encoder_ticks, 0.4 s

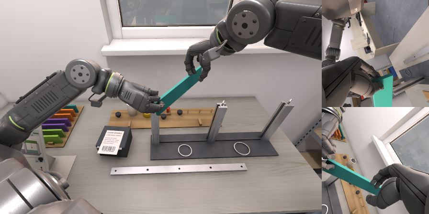R joints 120 5 -96 82 101 -50 15, 500 166 386, 17 3 -99, 43 90 10, 22, tips 13 22 104, 20 57 105, 6 56 105, -8 34 56, -18 33 50. L joints -8 68 28 133 115 -60 -99, 409 235 312, 79 -31 -52, 37 93 1, 2, tips 15 -31 104, 20 -47 106, 5 -45 105, -9 -36 47, -18 -35 43. Torso joints 677. Base. Head 32 41. Camera 125 47 604, 63 40 -66, 53 -85 0
3408,2108,951,2986,3200,1474,2223,22,13,22,104,20,57,105,6,56,105,-8,34,56,-18,33,50,1957,2824,2362,3563,3357,1370,927,2,15,-31,104,20,-47,106,5,-45,105,-9,-36,47,-18,-35,43,677,0,0,2048,2413,2519

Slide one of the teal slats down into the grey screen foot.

3408,2108,951,2987,3201,1474,2224,23,13,22,104,20,57,105,5,56,105,-8,34,56,-18,33,50,2042,2879,2254,3544,3416,1411,877,0,20,-69,79,14,-22,93,3,-27,92,-9,-37,47,-18,-35,43,677,0,0,2048,2413,2519
